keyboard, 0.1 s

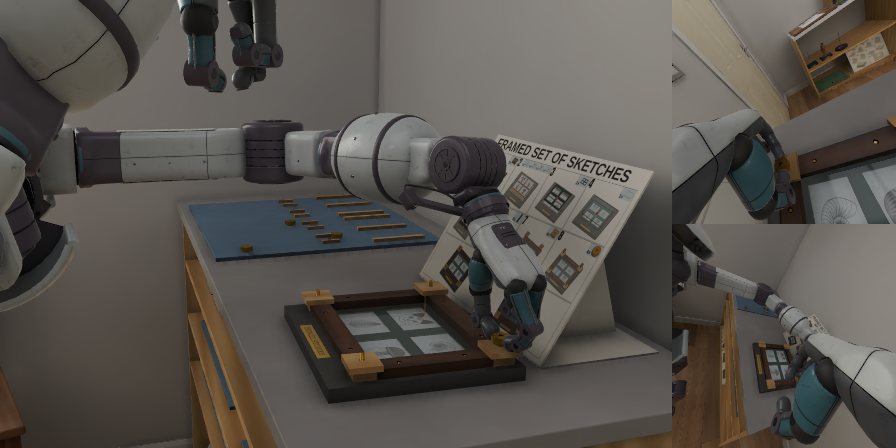R -95 44 681, 0 100 0, 38 0 93, 16, tips 24 32 133, 26 84 135, 8 55 93. L 223 385 896, 1 100 -1, -47 1 88, 8, tips 24 -38 133, 26 -77 135, 9 -56 78. Base. Camera 427, 0 24 97, 100 0 0

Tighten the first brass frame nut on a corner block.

L> s1 e8 x8
